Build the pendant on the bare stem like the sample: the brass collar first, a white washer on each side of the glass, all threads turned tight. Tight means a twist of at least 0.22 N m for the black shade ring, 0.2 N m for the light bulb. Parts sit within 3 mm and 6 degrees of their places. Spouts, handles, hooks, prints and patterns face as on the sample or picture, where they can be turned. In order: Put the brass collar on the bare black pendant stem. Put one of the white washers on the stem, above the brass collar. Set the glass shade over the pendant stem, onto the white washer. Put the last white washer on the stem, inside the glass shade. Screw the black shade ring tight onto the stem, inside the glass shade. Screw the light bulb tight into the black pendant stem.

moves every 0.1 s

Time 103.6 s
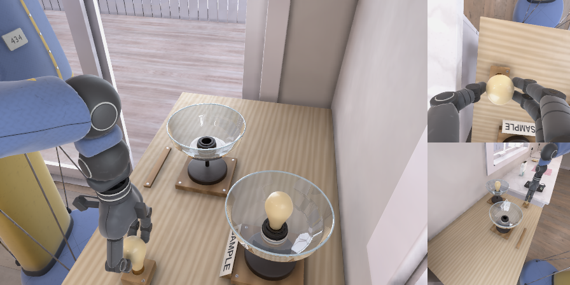C540 R457653347500600500518500598048t500465676i515536678m485536678e376538282

R500471502
R502466508500497500500e499488502
R505465514499493500500e508481506
R509467522499488500500e517476510
R512469528500484501500
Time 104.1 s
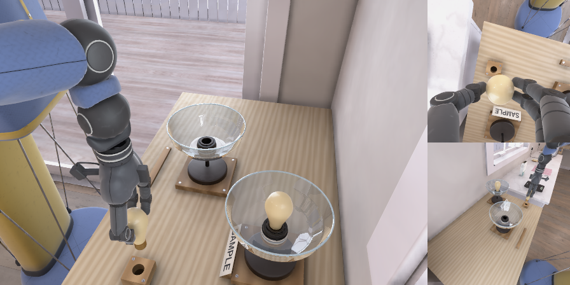C540 R460635354500600500504500600048t500465676i515536678m485536678e379530285

R512473529500482501500
R511478526500482500500
R511479525501482500500
R510479526501482500500
R511479527500481500500e519479515
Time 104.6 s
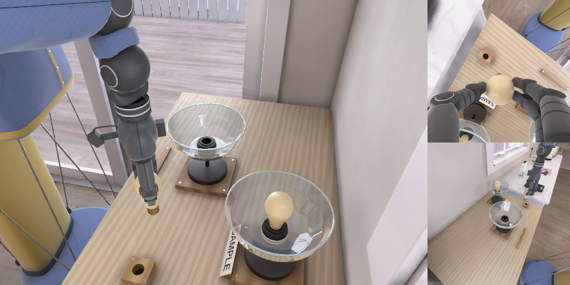C540 R467623368500600500470500595048t500465676i515536678m485536678e392518292

R511479527500481500500e519479516
R511479528500482500500e518481516
R511479528500482500500e518483516
R511480528501482500500e517485516
R511480528501481500500e516484517
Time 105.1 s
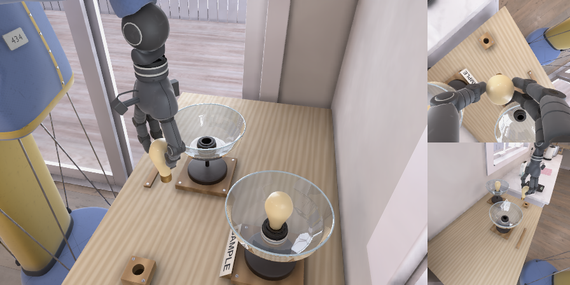C540 R474612382500600500439500579048t500465676i515536678m485536678e404505303

R511481528500481500500e517484518
R511482528500482500500e517485518
R511484528501482500500e516487518
R511487528501482500500e516488518
R511490528500482500500
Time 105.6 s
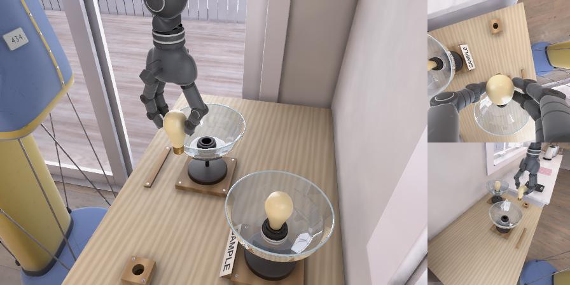C540 R481604397499600500415500553048t500465676i515536678m485536678e414495314

R511493527500482499500
R511496527501482500500
R510499527501482500500
R510502527500482499500e518495520
R510505528500482499500e519496521
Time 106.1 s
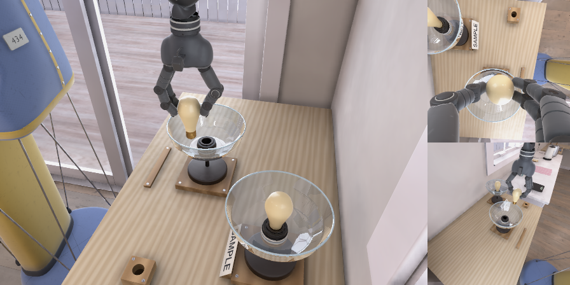C540 R488604411500600499402500520048t500465676i515536678m485536678e425491326

R510508528500481500500e521500520
R510511527501482500500e521503519
R510513527501482500500
R509515526501482499500
R508518524500484499500
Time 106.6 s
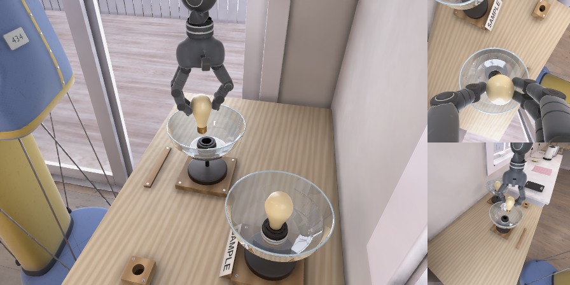C540 R495612425500600500401500486048t500465676i515536678m485536678e437491338

R507520521500486500500
R504517514501491500500
R501512506
R499505502500499499500
Re500500500
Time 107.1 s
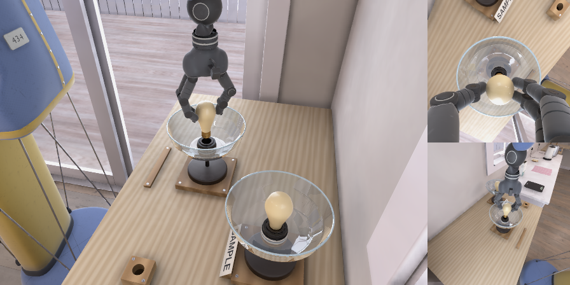C540 R497620430500600500403500474048t500465676i515536678m485536678e444495343

hold
hold
hold
hold
hold
R499502501
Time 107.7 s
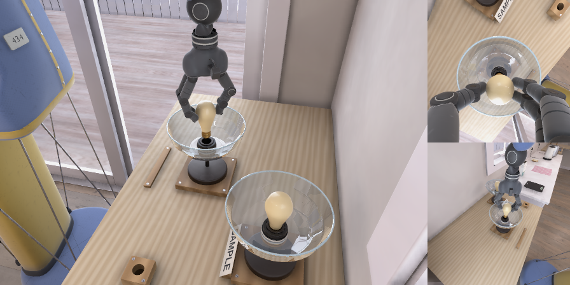C540 R497620430500600500403500475048t500465676i515536678m485536678e444494344

R499506501
R500507501
R500507501
R499507501
R498507501
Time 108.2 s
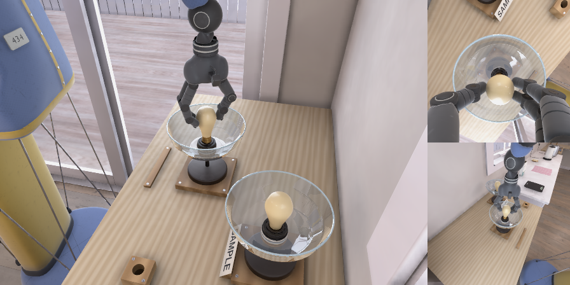C540 R497625430500600500403500475048t500465676i515536678m485536678e446497344

R498506501
R499506501
hold
R499500501
Ri500490498m500489498
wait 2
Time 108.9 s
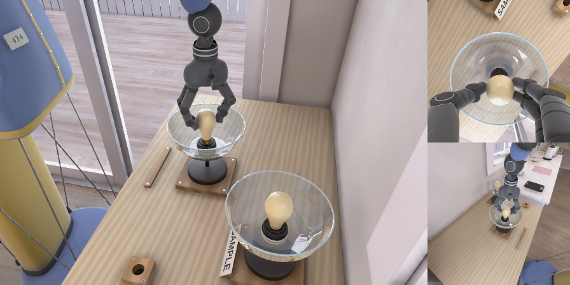C540 R497627430500600500403500475048t500465676i515535678m485536678e447498344

R499500500500511500500e500503497
R499500500500524500500
R499501500500535500500
R499501500500544500500e502511494
R499500500500548500500
